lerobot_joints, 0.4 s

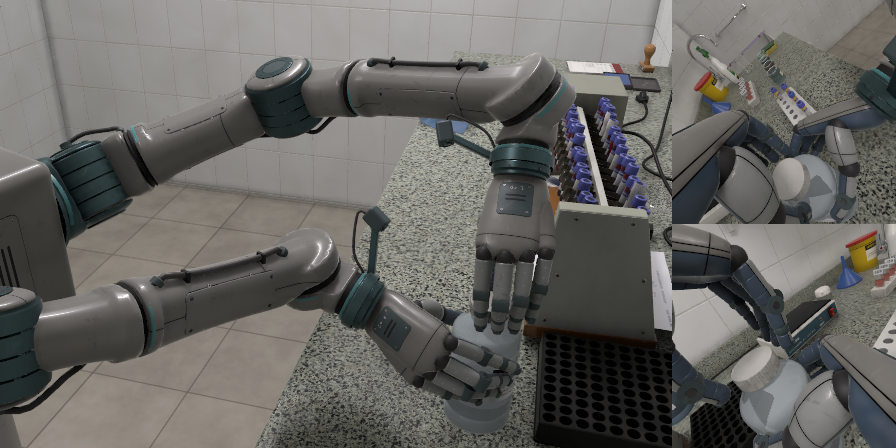R joints 101 -18 75 65 12 79 -34, 612 302 96, 57 70 -43, 77 -64 -1, 67, tips 15 6 123, 22 89 123, 4 87 123, -13 87 119, -28 86 105. L joints 123 49 62 59 -8 -99 -34, 606 302 157, 1 1 -100, -33 94 1, 56, tips 15 -12 122, 21 -83 123, 4 -83 123, -12 -83 120, -27 -83 106. Torso joints 732. Camera 818 -303 589, -49 73 -48, 83 56 0
{"right_j1.pos": 100.8, "right_j2.pos": -18.3, "right_j3.pos": 75.1, "right_j4.pos": 65.0, "right_j5.pos": 12.4, "right_j6.pos": 79.1, "right_j7.pos": -33.7, "right_grip.pos": 72, "right_thumb_x.pos": 14.9, "right_thumb_y.pos": 6.2, "right_thumb_z.pos": 122.9, "right_index_x.pos": 21.7, "right_index_y.pos": 88.9, "right_index_z.pos": 122.8, "right_middle_x.pos": 4.4, "right_middle_y.pos": 87.2, "right_middle_z.pos": 123.2, "right_ring_x.pos": -12.8, "right_ring_y.pos": 87.2, "right_ring_z.pos": 119.5, "right_little_x.pos": -27.9, "right_little_y.pos": 85.9, "right_little_z.pos": 105.2, "left_j1.pos": 122.9, "left_j2.pos": 49.3, "left_j3.pos": 62.3, "left_j4.pos": 58.7, "left_j5.pos": -8.1, "left_j6.pos": -99.4, "left_j7.pos": -34.0, "left_grip.pos": 60, "left_thumb_x.pos": 15.5, "left_thumb_y.pos": -12.2, "left_thumb_z.pos": 122.1, "left_index_x.pos": 21.5, "left_index_y.pos": -82.8, "left_index_z.pos": 122.6, "left_middle_x.pos": 4.0, "left_middle_y.pos": -83.2, "left_middle_z.pos": 122.6, "left_ring_x.pos": -12.3, "left_ring_y.pos": -83.2, "left_ring_z.pos": 119.6, "left_little_x.pos": -27.0, "left_little_y.pos": -82.8, "left_little_z.pos": 105.6, "t1.pos": 731.9}

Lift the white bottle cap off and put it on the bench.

{"right_j1.pos": 100.7, "right_j2.pos": -18.4, "right_j3.pos": 75.0, "right_j4.pos": 64.8, "right_j5.pos": 12.3, "right_j6.pos": 79.1, "right_j7.pos": -33.8, "right_grip.pos": 55, "right_thumb_x.pos": 16.2, "right_thumb_y.pos": 45.2, "right_thumb_z.pos": 112.9, "right_index_x.pos": 21.5, "right_index_y.pos": 71.9, "right_index_z.pos": 123.8, "right_middle_x.pos": 4.0, "right_middle_y.pos": 79.4, "right_middle_z.pos": 122.2, "right_ring_x.pos": -12.6, "right_ring_y.pos": 83.1, "right_ring_z.pos": 119.6, "right_little_x.pos": -28.0, "right_little_y.pos": 85.7, "right_little_z.pos": 105.3, "left_j1.pos": 122.8, "left_j2.pos": 49.3, "left_j3.pos": 62.2, "left_j4.pos": 58.7, "left_j5.pos": -8.0, "left_j6.pos": -99.5, "left_j7.pos": -33.9, "left_grip.pos": 33, "left_thumb_x.pos": 15.5, "left_thumb_y.pos": -24.2, "left_thumb_z.pos": 122.1, "left_index_x.pos": 21.5, "left_index_y.pos": -68.9, "left_index_z.pos": 122.6, "left_middle_x.pos": 4.0, "left_middle_y.pos": -71.2, "left_middle_z.pos": 122.6, "left_ring_x.pos": -12.4, "left_ring_y.pos": -71.2, "left_ring_z.pos": 119.6, "left_little_x.pos": -27.0, "left_little_y.pos": -69.8, "left_little_z.pos": 107.6, "t1.pos": 731.9}
